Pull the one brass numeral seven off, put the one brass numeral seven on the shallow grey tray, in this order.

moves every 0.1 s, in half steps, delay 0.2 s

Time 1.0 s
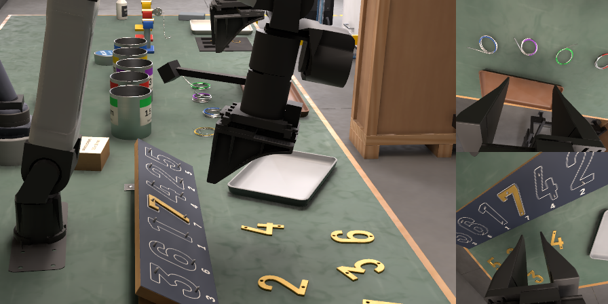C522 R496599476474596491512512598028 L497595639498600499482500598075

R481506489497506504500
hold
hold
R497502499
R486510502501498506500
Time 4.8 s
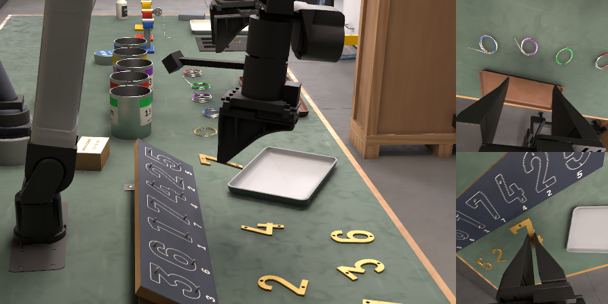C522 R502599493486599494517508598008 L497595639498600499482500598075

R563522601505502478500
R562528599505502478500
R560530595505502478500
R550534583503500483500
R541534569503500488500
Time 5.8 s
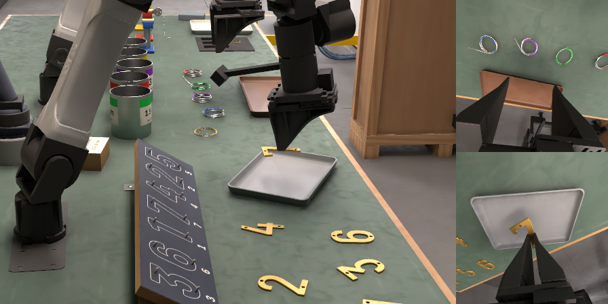C522 R525610529512599499519498598008 L497595639498600499482500598075

hold
R504514505500500500500
R504528505499500503500
R503538505498500505500
R500542504497500508500
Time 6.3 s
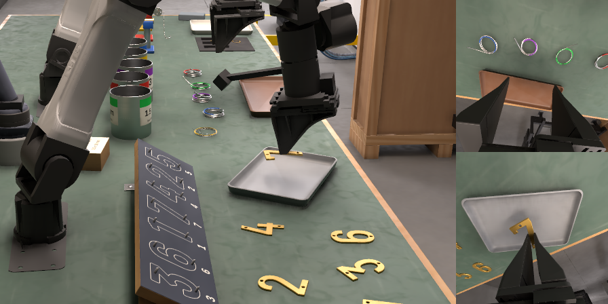C522 R526613530512599500519498598008 L497595639498600499482500598075

R497538504
R497532504498500505500
R501524502
R503520501
hold
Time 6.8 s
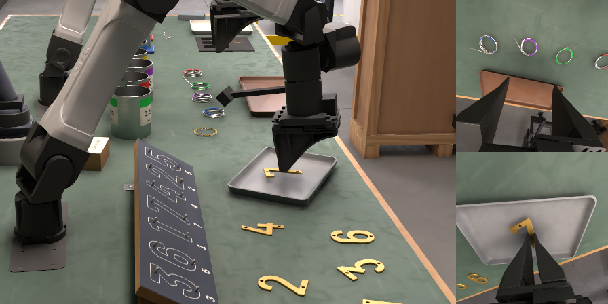C522 R526620530508600497519501598008 L497595640498600499482500598075

R501510502
hold
hold
R501510502500500500510
hold
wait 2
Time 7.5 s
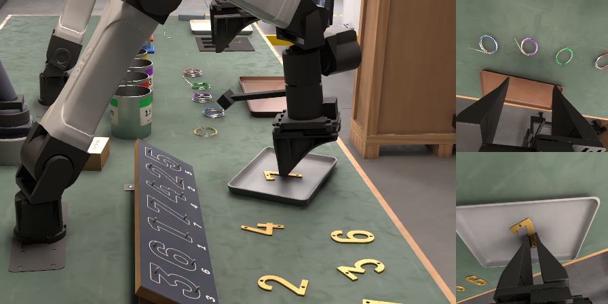C522 R526621531508600497519501598018 L497595639498600499482500598075

R501500502
R501484502
R500458500501500502527
R504432503502500499500
R503414505501500497540
R503408501503500496530
R501426497
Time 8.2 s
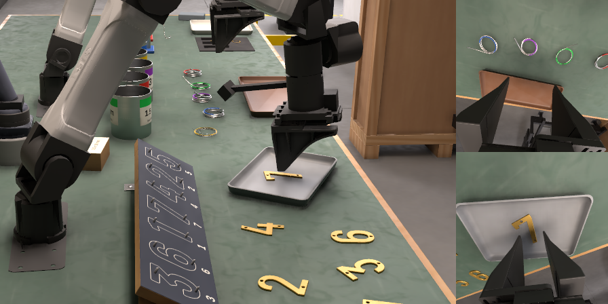C522 R526616531506600497519502598045 L497595639498600499482500598075

R497456499502500499500
hold
hold
hold
hold
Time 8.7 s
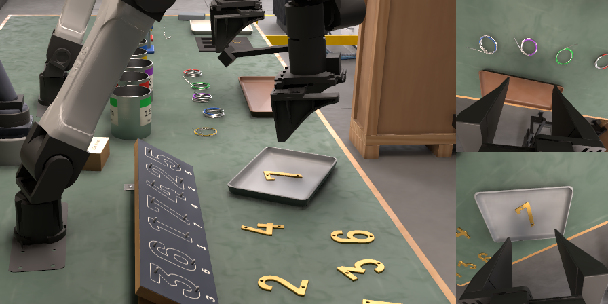C522 R526603530507600497519501598075 L497595640498600499482500598075

hold
hold
hold
hold
hold
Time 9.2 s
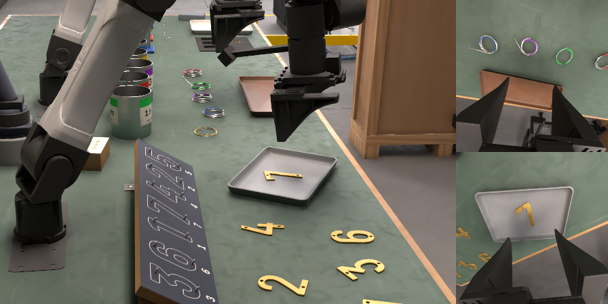C522 R526603530507600497519501598075 L497595639498600499482500598075

hold
hold
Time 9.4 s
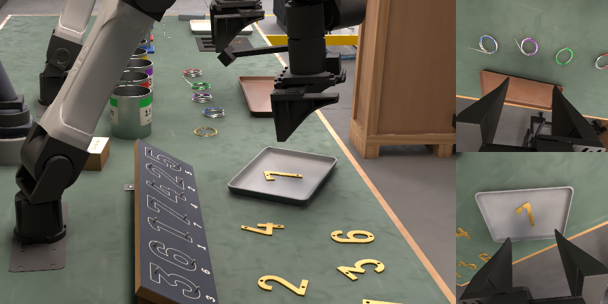C522 R526603530507600497519501598075 L497595639498600499482500598075

hold
hold
hold
hold
hold
hold
hold
R501492502
done
